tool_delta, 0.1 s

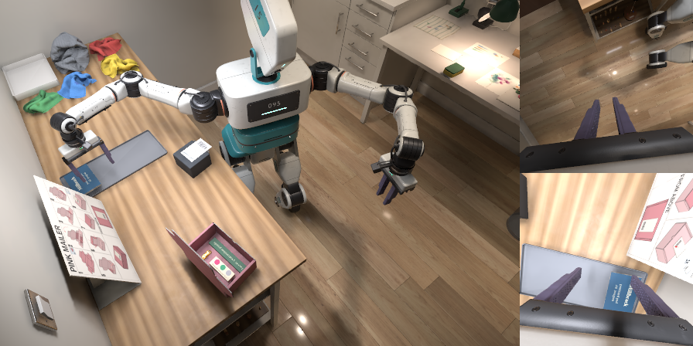R -681 1032 783, 1 100 0, -70 0 -71, 115. L 401 977 600, 0 100 0, -36 0 93, 30. Base. Camera 1157, -2 81 59, 100 3 0

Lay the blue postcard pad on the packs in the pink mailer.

R444521508500499506500 L500500500 B500500500
